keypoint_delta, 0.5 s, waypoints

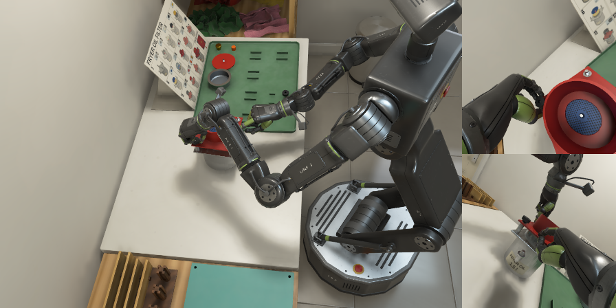R -46 1213 932, -57 82 -11, -80 -58 -14, 0, tips 33 78 94, 29 110 121, 6 40 64, -10 38 58, -22 38 55. L -231 1165 877, 1 100 0, 96 -1 -26, 19, tips 15 -33 123, 24 -67 125, 6 -67 124, -9 -41 63, -21 -39 57. Base. Camera 2087, -8 82 57, 100 9 0

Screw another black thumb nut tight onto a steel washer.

R499503499503501502503501501t501500500i499492502m500499500r500500501l500500500 L498500499469500486532499512t502486495i499507498m500507498r499500497l500500497 B500500500
